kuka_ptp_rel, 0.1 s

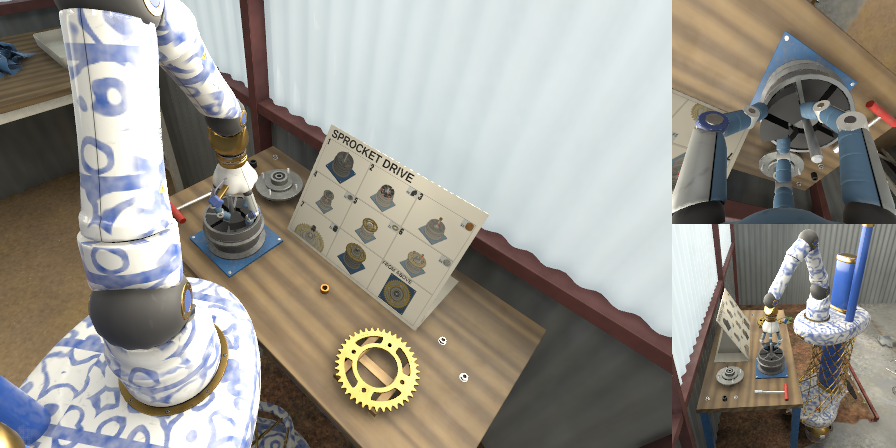R joints -13 24 -11 124 8 33 -59, 433 25 128, 0 0 -100, 57 82 0, 42, tips 0 -29 146, 25 14 146, -26 14 147. Torso joints 576. Base. Camera -161 -244 756, 69 5 -72, 15 -99 7

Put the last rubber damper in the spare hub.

PTP_REL {A1 0.13, A2 0.48, A3 0.17, A4 0.09, A5 0.16, A6 -0.56, A7 -0.12}
GRIP(26.8)
